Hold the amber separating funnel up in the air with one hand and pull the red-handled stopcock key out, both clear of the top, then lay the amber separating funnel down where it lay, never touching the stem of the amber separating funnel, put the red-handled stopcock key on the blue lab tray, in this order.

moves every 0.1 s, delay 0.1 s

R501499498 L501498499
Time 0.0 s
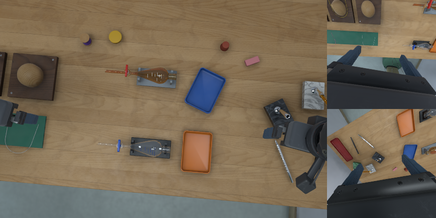C584 R572674250500600500403500526110e647639149 L415673265500600500597500474110e323639180

R498500500500501501500 L502499500501501499500
R495503503499504501497 L503499503502503498494
R488508508498508502500 L506501507503507496500
R481513512498511504497 L509502512504511493495
R476517516497514505500 L512503516505514491500
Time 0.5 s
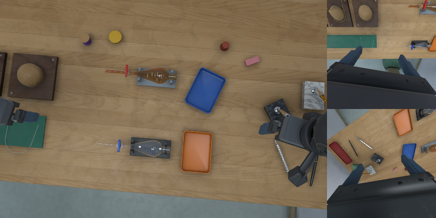C584 R567678253497600498406498535104e644641154 L417674269506600504594496465099e323641181

R474518518496516506500e481509526 L513503517506514490495
R472518518496516506500 L513503516506515490500
R473518518497516506495 L513502516506515490496
R473518518497517506500 L513502516507515490500e505505509
R473518519497517506497 L514502516507515490495
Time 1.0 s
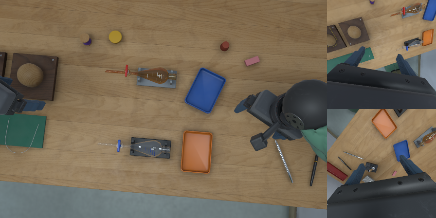C584 R553688263485599493421493561099e636645165 L423677278525596509579485441090e322645183

R473518519497516506500 L513502516506515490500
R473519519497516506500e478514525 L513503516506515490495
R472519519496517506500 L514502516506515490500
R473518519496517506495 L513501516506514490495
R473517519497516506500 L513502515506514490500
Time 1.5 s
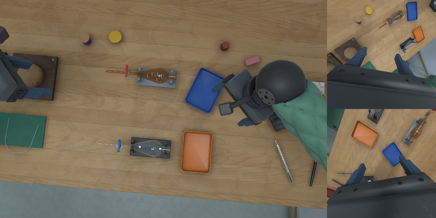C584 R538698274473596492444491582091e627651175 L430679287544589510557480420075e324650187

R474517519497516506500 L513502515506515490496
R472518519497516506500e477516521 L513501515507515490500e511509516
R473518520497517506495e477515520 L513501515507515490495e512508516
R473518520497517506500e476516520 L512502514506515490500e513509517
R473517519497516506497 L513502514506515490495e515512520
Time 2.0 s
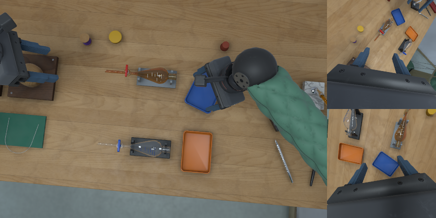C584 R522709286461592496474493596083e618657183 L436681297562578503527482405061e327654192

R473517519497516506500 L513501514506514490500e515512519
R473518520497517506500 L512502514506515490496e518513522
R474517520497516505500 L511501514506514490500e519512522
R475516519497515505497 L512501513506514490500
R480513514497512505500 L509501510505511492500
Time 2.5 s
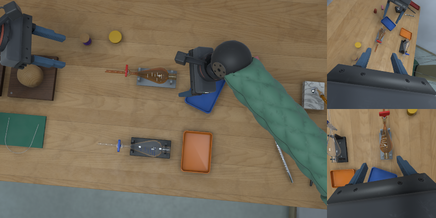C584 R509718296453588502499498600080e608663190 L442683304574567494502490401057e333660200

R486509510498509504500 L508500507503508495500
R493503505500505502500 L505498503502505497500
L502497500501502499497
L500498498500500500497
R501498498500500500500
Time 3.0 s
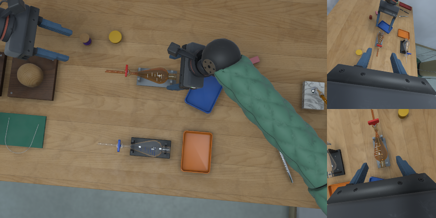C584 R505721299450587504508500600080e606666192 L443683306577564490493493401054e336662203

hold
L501498499
hold
hold
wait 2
R501497498 L501497498
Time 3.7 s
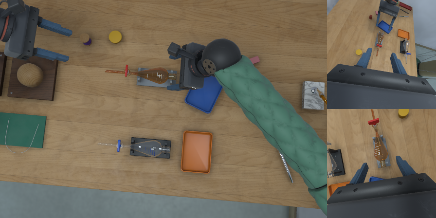C584 R505721299450587504508500600080e606666192 L444683306577564490493492401054e336662203

R501496497 L501496497
hold
hold
hold
R500500499
R497504500
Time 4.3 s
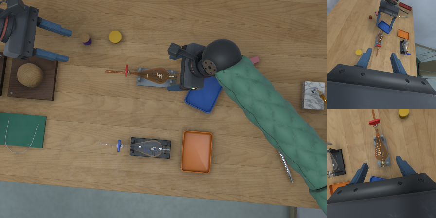C584 R505721298450587504508500600080e606666191 L444683306577564490493492401054e336662203

R493511500
R487521500
R484528501500500500490e480518511
R483529501e479518511
R487523501500500500486e481518510
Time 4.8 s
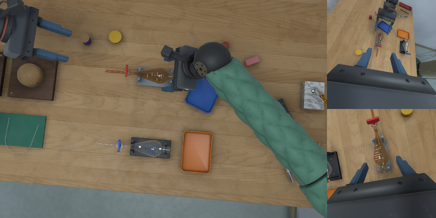C584 R499732299450587504508500600072e601671194 L444683306577564490493492401054e336662203

R491514500e485516507
R496507499501500500460e489513506
R499502499501501500460 L501498498
R500500499500501500460
R500500499500500500490
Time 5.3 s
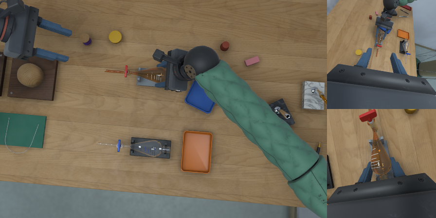C584 R496737300450587505509500600049e599674195 L444682306577564490493492401054e336661203

R500499499500500500490
R500499500500500500490
hold
hold
hold
R500495500 L504500498
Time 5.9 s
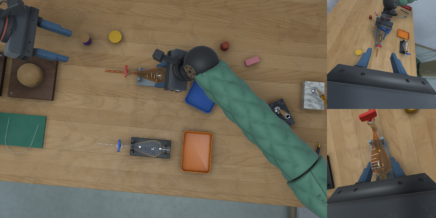C584 R496737299450587504508500600048e599674196 L444682306577564490493492401054e336661203

R500490500501500500500 L508502498
R500481499 L516504496
R500472498 L523505494
R499464497499500503500e493493502 L530506492e516502514
R497460497498500506500e493495502 L533507491e517503515
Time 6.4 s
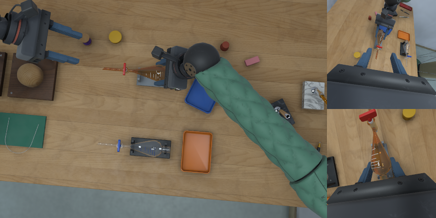C584 R495725300448586504508501600048e600669195 L454686304577564490493492401054e339662205

R495458496497500509500e494501503 L532507491e516502513
R493459496497499511500e494506503 L529506492e515503513
R493468496497499509500 L522504494e514504512
R495477497498500507500 L514502496e512503510
R497488497499500504500 L506501497
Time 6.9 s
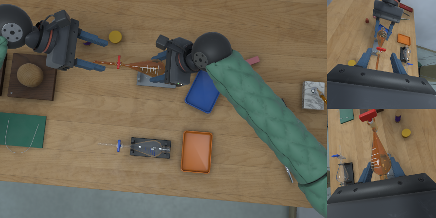C584 R492710298437577500507507600048e601668194 L465689302577564490493492401054e343661208

R500495498
hold
hold
L501498499
hold
L501498499
L501498499
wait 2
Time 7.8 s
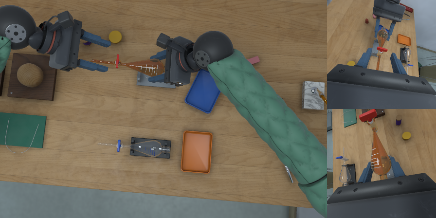C584 R492709298436577499507507600048e601668194 L466689302577564490493492401054e343661208

L503501498502501500500
L506503497504501499500
L510507496506501499500
L512509495507501499494
L513509496506501500500
L511507497503501500492
